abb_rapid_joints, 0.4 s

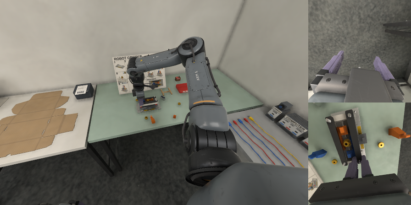R joints 0 112 -25 93 -66 21 72, 321 -655 880, -2 0 -100, -34 94 1, 15. L joints 27 -12 -37 83 18 -114 22, 488 -49 775, 0 0 -100, 0 -100 0, 94. Torso joints 309. Base. Head -84 44. Camera 169 -82 1446, 8 -72 -69, -99 -10 0
T_ROB_R: MoveAbsJ [0.4,111.9,-25.2,92.7,-65.5,20.7,72.2], vmax, fine, tool0;
T_ROB_R: g_MoveTo 14.9;
T_ROB_L: MoveAbsJ [27.4,-12.5,-37.1,83.5,18.0,-113.6,21.7], vmax, fine, tool0;
T_ROB_L: g_MoveTo 94.0;
Set_torso [308.7];
Set_base [0.0,0.0,0.0];
Set_head [-84.0,43.9];

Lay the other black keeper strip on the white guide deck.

T_ROB_R: MoveAbsJ [3.1,111.7,-27.9,93.1,-64.2,21.0,72.0], vmax, fine, tool0;
T_ROB_R: g_MoveTo 0.0;
